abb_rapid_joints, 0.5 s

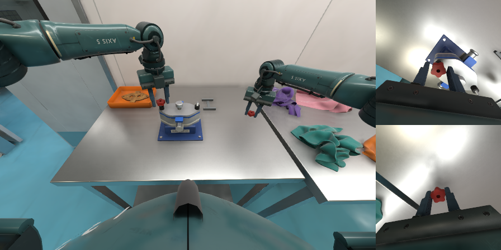R joints 94 39 -103 64 -83 82 -129, 583 -306 49, 0 0 -100, 46 89 0, 31. L joints 111 23 -106 79 -70 87 78, 520 107 159, 0 1 -100, 42 -91 -1, 42. Torso joints 366. Base. Head 0 45. Camera 111 0 436, 71 0 -70, 0 -100 0
T_ROB_R: MoveAbsJ [94.2,39.0,-102.8,63.7,-82.5,82.5,-128.7], vmax, fine, tool0;
T_ROB_R: g_MoveTo 31.1;
T_ROB_L: MoveAbsJ [110.6,23.2,-105.8,79.5,-70.1,87.0,77.7], vmax, fine, tool0;
T_ROB_L: g_MoveTo 42.2;
Set_torso [365.6];
Set_base [0.0,0.0,0.0];
Set_head [0.0,44.7];

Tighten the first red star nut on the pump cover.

T_ROB_R: g_MoveTo 0.0;
T_ROB_L: MoveAbsJ [110.2,23.5,-105.2,79.9,-70.8,87.0,72.3], vmax, fine, tool0;
T_ROB_L: g_MoveTo 0.8;
